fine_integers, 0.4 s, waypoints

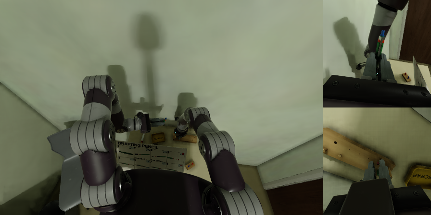R 492 -72 54, -2 0 -100, -62 78 1, 13. L 414 59 363, 35 -91 -21, -92 -29 -26, 12. Base. Camera 20 11 982, 63 8 -78, 13 -99 0
49228,-7228,5359,10307,-29501,-41,1300,41363,5926,36315,15440,-14057,15002,1156,0,0,0

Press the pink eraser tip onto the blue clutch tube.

49073,-7298,4518,10382,-29683,-102,1300,41344,5926,36320,15439,-14057,15004,0,-10,-4,0
